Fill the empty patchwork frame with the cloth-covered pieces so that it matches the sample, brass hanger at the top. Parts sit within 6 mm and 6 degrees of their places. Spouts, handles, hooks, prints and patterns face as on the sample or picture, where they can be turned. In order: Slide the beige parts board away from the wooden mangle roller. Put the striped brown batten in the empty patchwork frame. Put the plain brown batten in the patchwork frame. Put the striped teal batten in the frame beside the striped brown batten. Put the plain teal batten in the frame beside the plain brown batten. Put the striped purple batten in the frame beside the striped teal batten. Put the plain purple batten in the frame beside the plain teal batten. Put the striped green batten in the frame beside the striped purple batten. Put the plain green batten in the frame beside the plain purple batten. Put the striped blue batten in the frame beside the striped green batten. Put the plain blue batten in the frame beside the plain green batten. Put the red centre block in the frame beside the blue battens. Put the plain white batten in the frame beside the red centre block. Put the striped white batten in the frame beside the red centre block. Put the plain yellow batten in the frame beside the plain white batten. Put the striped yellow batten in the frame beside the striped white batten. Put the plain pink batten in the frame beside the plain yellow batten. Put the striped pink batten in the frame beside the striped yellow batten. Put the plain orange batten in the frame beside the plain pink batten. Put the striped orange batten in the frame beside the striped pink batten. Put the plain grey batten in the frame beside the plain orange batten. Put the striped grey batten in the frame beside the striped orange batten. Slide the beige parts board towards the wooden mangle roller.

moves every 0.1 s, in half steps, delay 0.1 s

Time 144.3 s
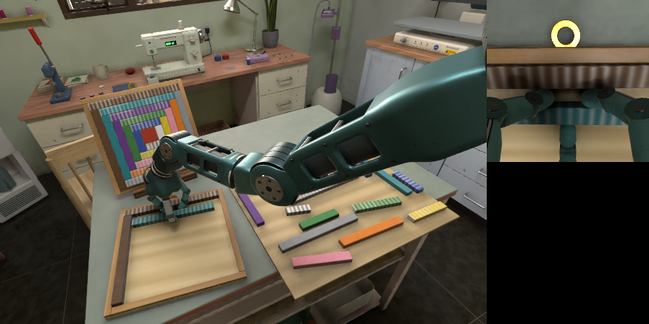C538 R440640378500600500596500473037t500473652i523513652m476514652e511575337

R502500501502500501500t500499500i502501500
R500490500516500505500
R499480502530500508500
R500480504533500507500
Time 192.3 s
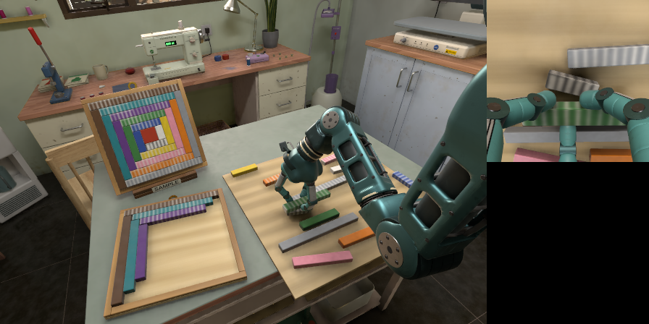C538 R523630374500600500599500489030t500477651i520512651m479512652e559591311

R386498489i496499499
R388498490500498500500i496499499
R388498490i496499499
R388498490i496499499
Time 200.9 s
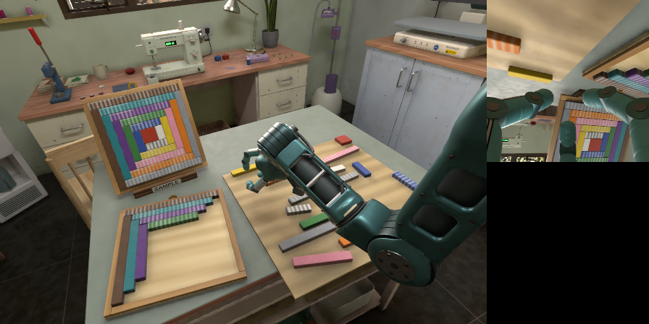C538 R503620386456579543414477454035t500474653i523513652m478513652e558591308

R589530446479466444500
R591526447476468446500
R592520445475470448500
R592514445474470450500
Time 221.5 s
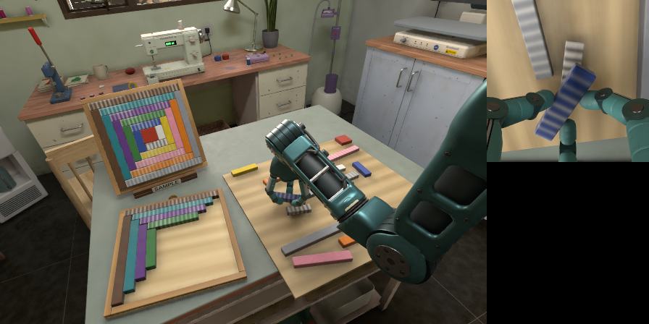C538 R515630375501600500479501402029t500475652i519511651m481511651e554590311

R383500471499468502500i499497499m502496499
R384502472499470502500i499496499m501496499
R384500472499474502500i499496499m501496499
R384500472499476502500i499496499m502496499
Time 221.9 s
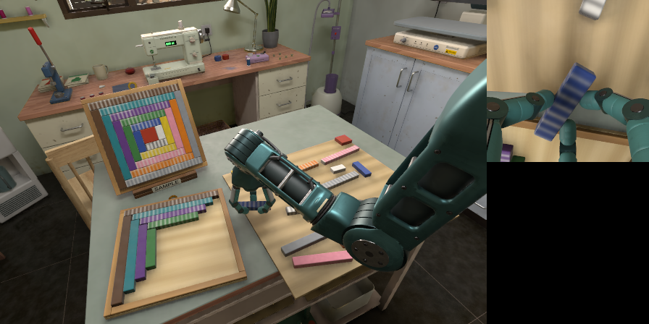C538 R492630369501600500500500400030t500475652i519511651m481511651e544588316

R384500469499476502500i499496499m502496499
R384500469499478502500i499496499m501496499
R385498470499480502500i499496500m501496499
R387498471501482503500i499496500m502496499
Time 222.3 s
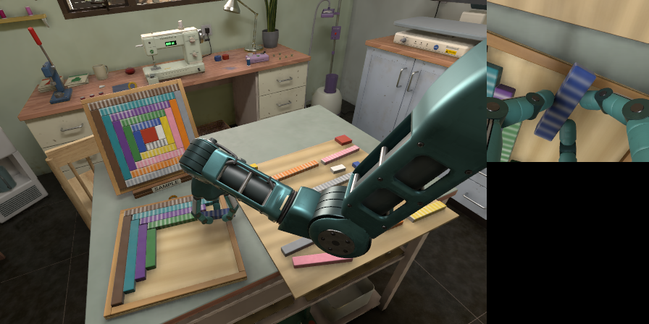C538 R471630364501600500514500401030t500475652i519511651m481511651e533585318

R393500473501486503500i499496499m502496499
R406500475499488502500i499496499m501496499
R427498483499492502500i499496499m501496499
R451498488499494502500i499496499m501496499
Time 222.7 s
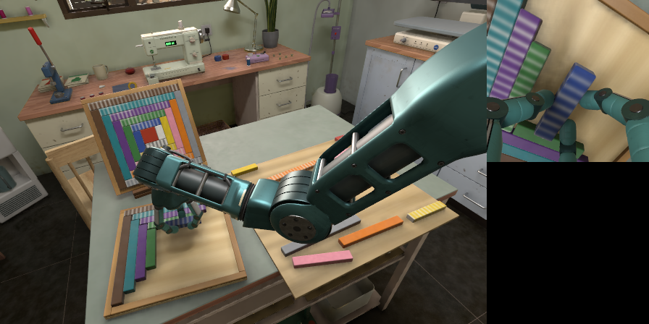C538 R450630358501600500524500403029t500475652i519511652m481511652e518577319

R476500493i499496499m502496499
Ri499496499m502496499
Ri499496499m502496499
Rt500504499i499496499m502496499
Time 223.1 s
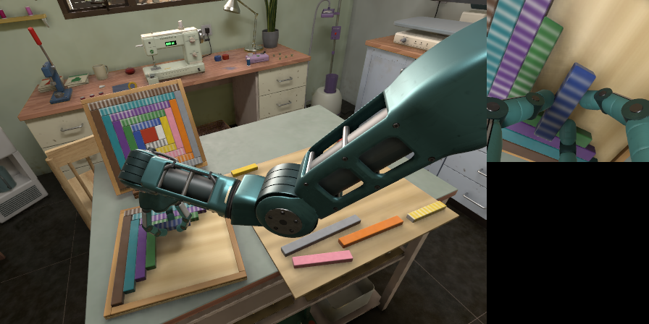C538 R445630357500600500526500403029t500475652i519511652m481511652e512574320

Ri499496499m502496499
Ri499496499m501496499
R501510503t500505498i499496498m501496498
R500526504502502501500i499496498m501496498
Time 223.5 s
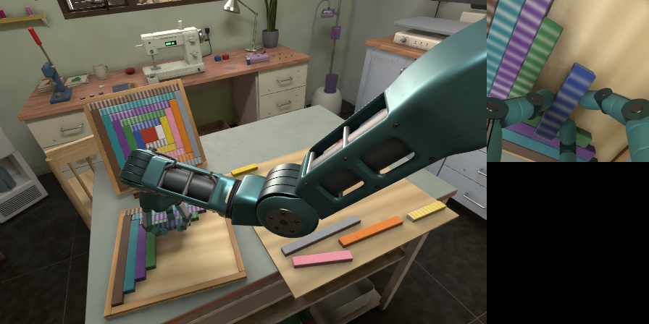C538 R445630357500600500526500403030t500475652i519511652m481511652e513574320

R500538504i499496499m501496499
R499540502i499496499m501496499
R499532502i499496499m502496499
R499520502t500504499i499496499m502496499
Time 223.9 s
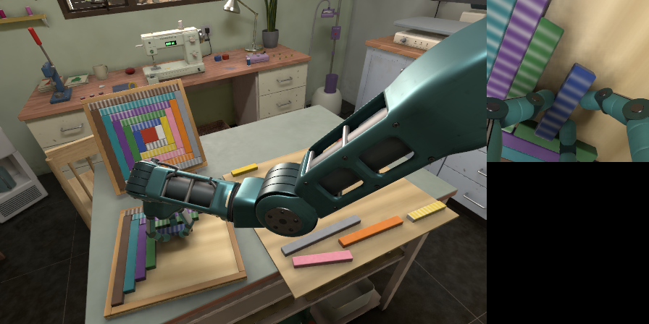C538 R445638358500600500525500403030t500475652i519511651m481511651e512573320

R500508500t500502500i500498500m501498500
Rt500501500i500500501m499500500
Rt500499500i501501500
R500500500t500499500i502501500m498501500
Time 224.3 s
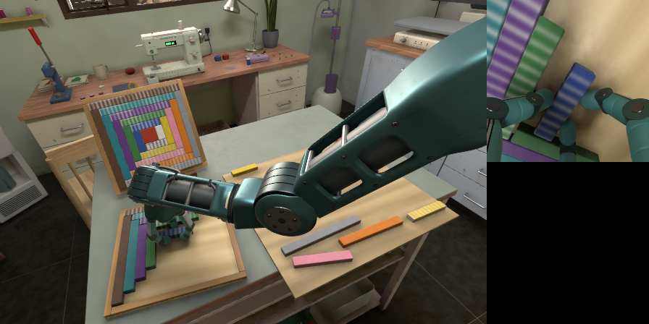C538 R445639358500600500525500403031t500474652i520511652m480511652e512573320

Rt500498499i502501499m498501500
Rt500498499i502501500m497501500
Ri502501500
Rt500499500i503502500m497501500
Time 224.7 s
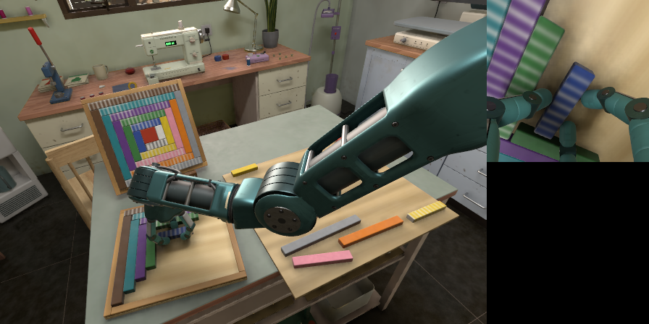C538 R445639358500600500525500403036t500472652i522513651m478513651e512573320

R500496500509500501500i503502501
R500490500525500505500t500499501m498501501
R500488500532500509500i502501501m498501501
R500490504530500508500
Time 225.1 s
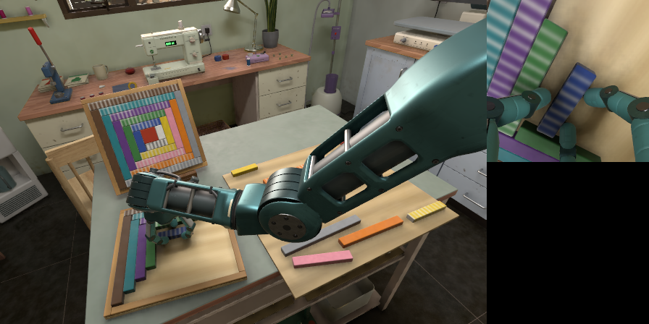C538 R445638358498599511525511404040t500471652i525514652m476514652e513575318

R496494514522500506500
R494498522
R493500524
R494498522
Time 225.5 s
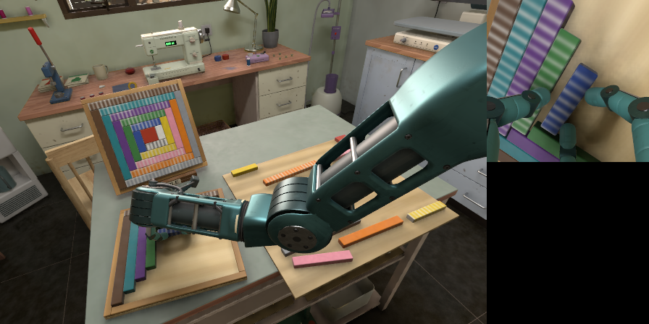C538 R444637362494597523524524406042t500470653i525515652m475515652e516577315

R496498514
hold
hold
hold
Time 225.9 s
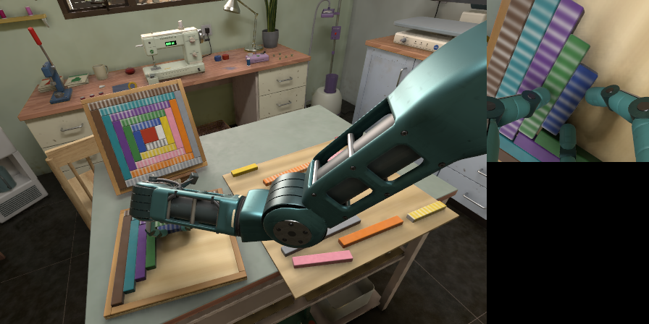C538 R444637364494597523524524406043t500470653i526515652m474515653e514576317

R500490504490500497500t500501500
R500480507480502495500t500504498i495497498m505497498
R510478515481508496500t500505498i493496497m507496497
R525486524489514498500t500505499i494496498m507496498
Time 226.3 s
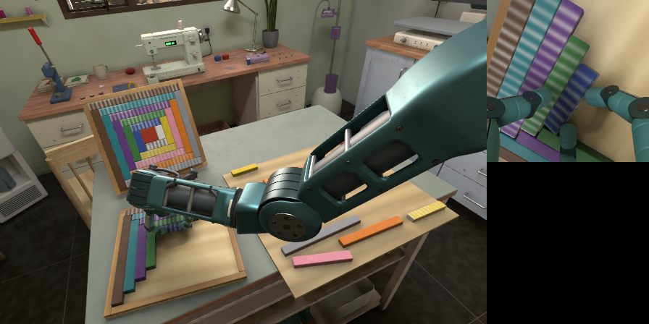C538 R444634365496599515524515404038t500473652i524514652m476514652e513574318

R548488537495524501500
R566486550494534503500t500497502i504502502m496502502
R582486562494544503500
R590488568492548502500t500496501
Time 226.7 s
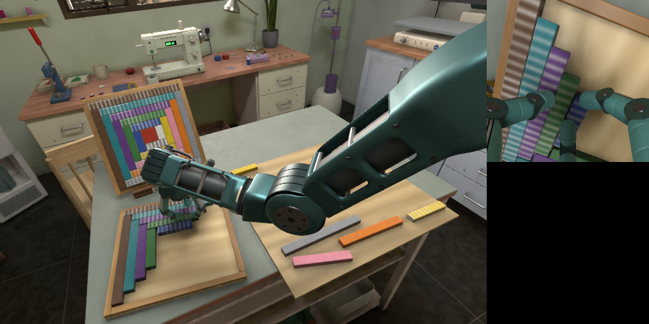C538 R454631373497599510505510401033t500474652i521512651m479512651e516576322

R597490568493550500500
R596492565495550501500
R599494560495552501500
R600494558495552501500
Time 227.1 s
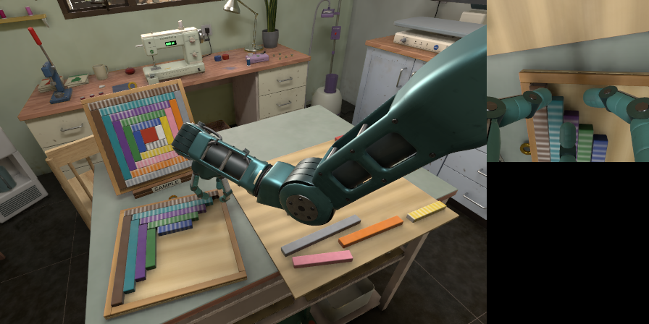C538 R476630388498600505465505406039t500472653i524514652m476514652e525578330

R601494557496552500500
R605496554497552501500
R606498552498554499500
R608498549498554499500
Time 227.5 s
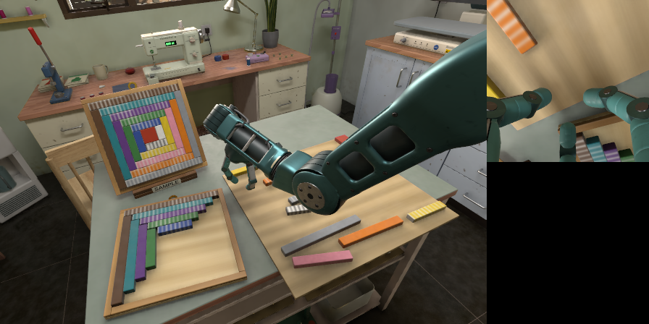C538 R495629397498600503437502422039t500472653i524514652m476514652e530579334

R607498546497554498500
R608498542497554501500
R609498540498554499500
R611498537498554499500
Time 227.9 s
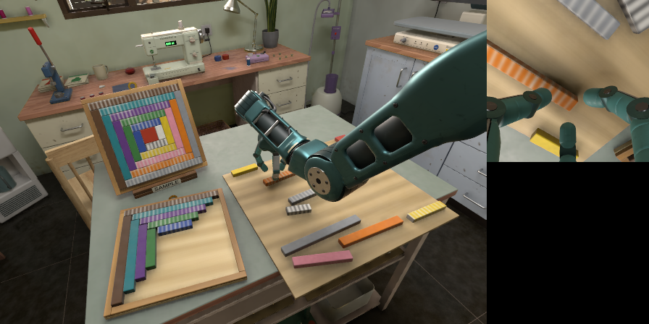C538 R517628407499600502412500452039t500472653i524514652m476514652e536578341

R612500535498554499500
R612500530498554499500
R613500529498556499500
R614498527500556500500
